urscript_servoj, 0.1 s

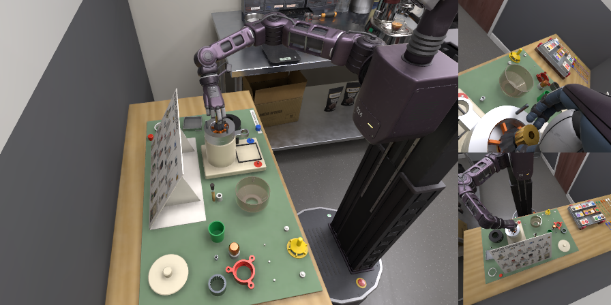R joints 94 50 -104 74 132 -73 -82, 516 -212 1043, 0 0 -100, -11 99 0, 27, tips 13 19 105, 20 60 105, 6 59 105, -8 34 55, -18 33 49. Torso joints 740. Base. Camera 595 539 1665, -10 -68 -73, -99 17 -2
servoj([1.6458, 0.8700, -1.8074, 1.2922, 2.3086, -1.2675, -1.4246])
rq_move(168)
set_thumb([0.013, 0.019, 0.105])
set_index([0.020, 0.060, 0.105])
set_middle([0.006, 0.059, 0.105])
set_ring([-0.008, 0.034, 0.055])
set_little([-0.018, 0.033, 0.049])
set_torso([0.740])
set_base([0.000, 0.000, 0.0000])

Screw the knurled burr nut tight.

servoj([1.6441, 0.8739, -1.8074, 1.2924, 2.3092, -1.2639, -1.4216])
rq_move(195)
set_thumb([0.013, 0.024, 0.105])
set_index([0.020, 0.057, 0.105])
set_middle([0.006, 0.054, 0.105])
set_little([-0.018, 0.033, 0.050])
set_base([0.000, 0.000, -0.0001])
